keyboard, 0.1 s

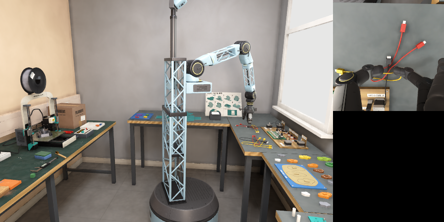R 801 588 2146, 1 100 0, 17 0 99, 21, tips 0 -23 158, 30 125 157, 0 21 160, -30 124 157. Base. Camera 635, 0 21 98, 100 0 0

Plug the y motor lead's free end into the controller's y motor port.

-
